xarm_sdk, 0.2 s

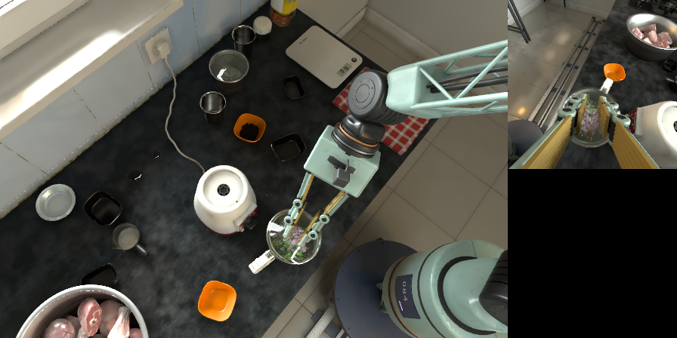R 519 -141 191, 35 53 -77, 85 -53 1, 25. Base. Camera 654 7 966, -5 -36 -93, -100 3 4
arm.set_servo_cartesian([519.0, -141.4, 191.4, 179.2, -39.5, 58.3])
arm.set_gripper_position(119)
base.move(0.0, 0.0, 0.0)

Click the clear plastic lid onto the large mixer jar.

arm.set_servo_cartesian([519.8, -140.8, 188.4, 179.5, -39.5, 58.1])
arm.set_gripper_position(50)
